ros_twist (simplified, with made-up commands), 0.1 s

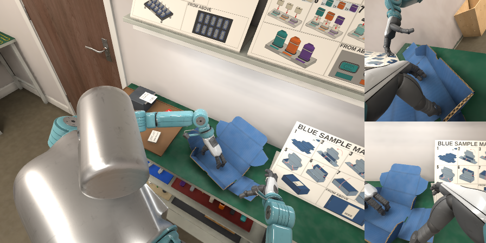R 516 -218 926, 5 63 -77, 100 -8 0, 96, tips 16 -35 108, 21 129 108, 4 121 112. L 520 -8 846, 1 -1 -100, 0 100 -1, 82, tips 15 3 124, 20 -94 125, 2 -94 124. Base. Camera 17 -292 1741, 48 46 -75, 72 -69 3

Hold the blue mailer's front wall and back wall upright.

right_twist: {linear: {x: 0.000, y: 0.000, z: 0.000}, angular: {x: 0.00, y: 0.00, z: 0.00}}
right_gripper: {position: 0.096}
right_thumb: {thumb_x: 0.011, thumb_y: 0.000, thumb_z: -0.004}
right_index: {index_x: 0.000, index_y: 0.000, index_z: 0.000}
right_middle: {middle_x: 0.000, middle_y: 0.000, middle_z: 0.000}
left_twist: {linear: {x: 0.000, y: 0.000, z: 0.000}, angular: {x: 0.00, y: 0.00, z: 0.00}}
left_gripper: {position: 0.079}
left_thumb: {thumb_x: 0.000, thumb_y: 0.000, thumb_z: 0.000}
left_index: {index_x: 0.000, index_y: 0.000, index_z: 0.000}
left_middle: {middle_x: 0.000, middle_y: 0.000, middle_z: 0.000}
cmd_vel: {linear: {x: 0.000, y: 0.000}, angular: {z: 0.00}}
